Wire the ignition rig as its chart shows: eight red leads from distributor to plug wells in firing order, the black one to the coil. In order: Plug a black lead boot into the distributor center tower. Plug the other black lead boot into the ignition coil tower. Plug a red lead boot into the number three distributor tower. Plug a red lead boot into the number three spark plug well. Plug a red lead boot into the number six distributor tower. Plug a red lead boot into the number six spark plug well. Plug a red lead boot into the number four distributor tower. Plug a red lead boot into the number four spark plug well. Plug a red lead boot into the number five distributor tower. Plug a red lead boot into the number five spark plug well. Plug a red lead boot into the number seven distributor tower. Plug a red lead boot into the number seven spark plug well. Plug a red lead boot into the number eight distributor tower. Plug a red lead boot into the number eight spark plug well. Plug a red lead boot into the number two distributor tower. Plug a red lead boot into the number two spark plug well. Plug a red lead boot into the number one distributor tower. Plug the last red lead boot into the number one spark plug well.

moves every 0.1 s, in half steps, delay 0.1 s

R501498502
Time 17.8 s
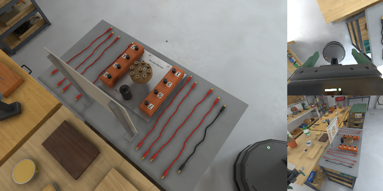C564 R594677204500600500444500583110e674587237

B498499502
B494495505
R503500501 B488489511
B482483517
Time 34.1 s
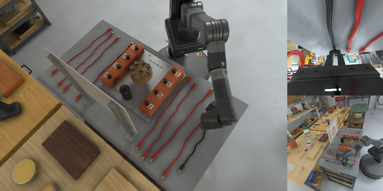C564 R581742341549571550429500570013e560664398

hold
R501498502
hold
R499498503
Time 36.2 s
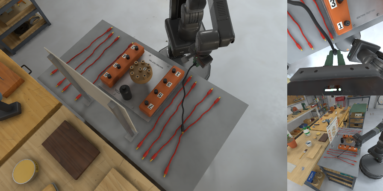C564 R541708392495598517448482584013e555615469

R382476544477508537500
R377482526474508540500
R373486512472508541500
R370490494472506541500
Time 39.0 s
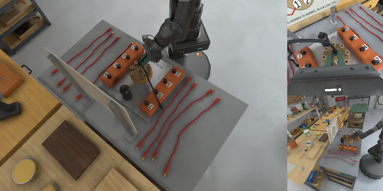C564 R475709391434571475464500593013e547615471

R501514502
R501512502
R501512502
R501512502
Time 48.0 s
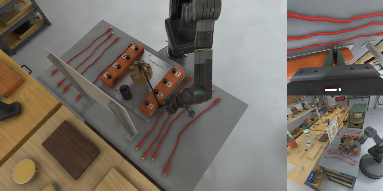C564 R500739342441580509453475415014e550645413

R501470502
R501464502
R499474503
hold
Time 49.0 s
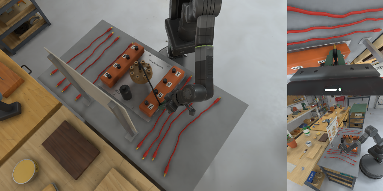C564 R499731341440580510453475415014e551643416

R461428517513496513500
R437424531517496515500
R416428543521494517500
R401438553521494517500
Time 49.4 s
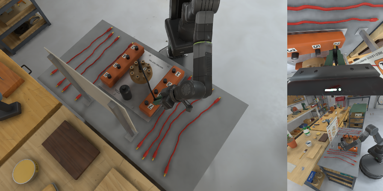C564 R491718345434574515458479412014e548640418

R395448559523494516500
R392458561523494516500
R395470559523494516500
R413488550521496513500
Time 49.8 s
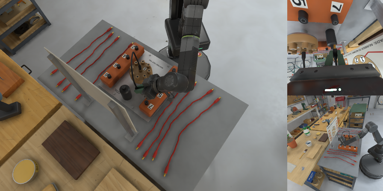C564 R469707356425563523464490407014e540637423

R434504538517496510500
R462512523512498507500
R485512513
R496508505501500502500
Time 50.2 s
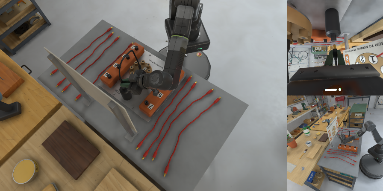C564 R453707365420553529466500406014e533638424

hold
hold
hold
hold
hold
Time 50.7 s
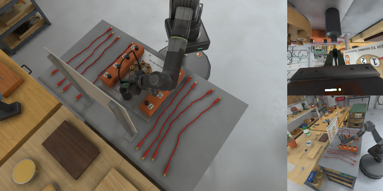C564 R453708365420553529466500406014e532639423

hold
hold
hold
R504496502
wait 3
R502502503
R502506503
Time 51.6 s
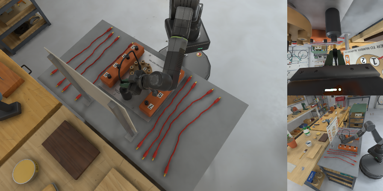C564 R453708365420553529466500406014e533639423

R501510502
R501512502
R502512503
R502510503
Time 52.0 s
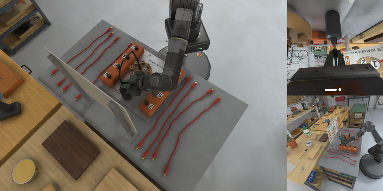C564 R453711365420553528467500406014e532639423

R502506503
hold
R502502503
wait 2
R502508503
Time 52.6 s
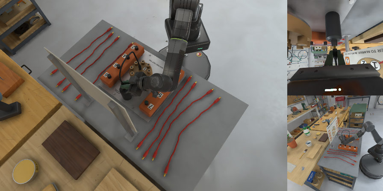C564 R453712365420553528467500406014e532640422

R502516503
R502518503
R502520503
hold
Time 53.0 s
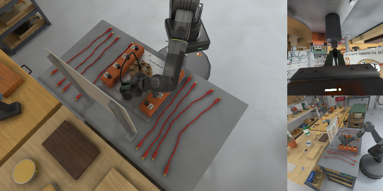C564 R453713365419552528467500406014e532640422

hold
R502510503
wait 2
R502504503
R502496503
hold
R502496503499500498500
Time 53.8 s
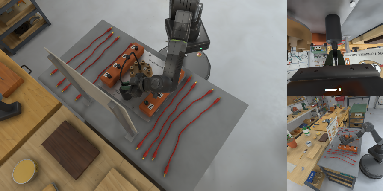C564 R453714365420552528467500406014e532640421

hold
hold
hold
R502496503500500500515
hold
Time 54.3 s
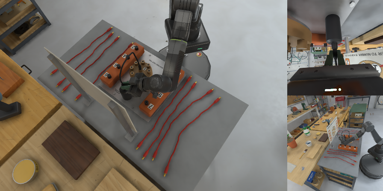C564 R453714365420553528467500406014e532640422

hold
hold
R506496498
R512494497
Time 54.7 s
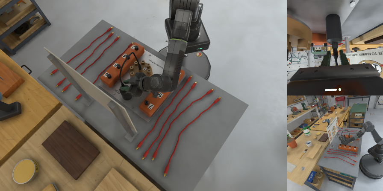C564 R453714365420553528467500406029e532640422

R525490495
R542484494497504499500
R560484496494514499500
R578488500489526498500
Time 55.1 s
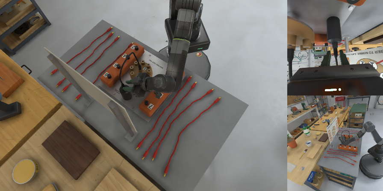C564 R458712363421554529466499406029e535639422

R589494507484540494500
R598502516478550493500
R602508522478556493500
R607510526480558492500
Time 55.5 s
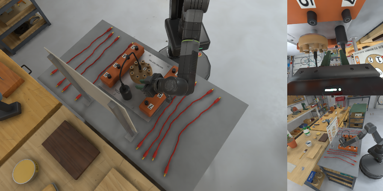C564 R479711365434561544438489422029e543640419

R606510525479560490500
R605512526480560492500
R603512527482562491500
R603512524483562490500
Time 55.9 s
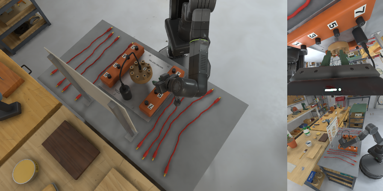C564 R499714369457571556413484453029e547640419

R601512521485562488500
R600512519488562489500
R597514518489562491500
R597514518490562490500
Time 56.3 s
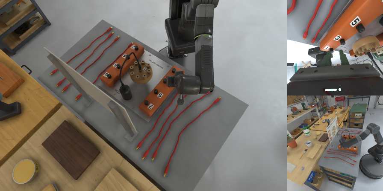C564 R521717374489579560401488497029e549637422

R593518516494562487500
R586524512498560487500
R571536508501552487500
R552548506505542487500
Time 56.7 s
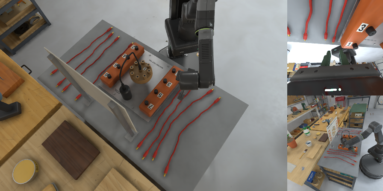C564 R542722377524581553411497545029e550634427

R531550503508528490500
R513544501509514492500
R504528502
R501512502501502497500
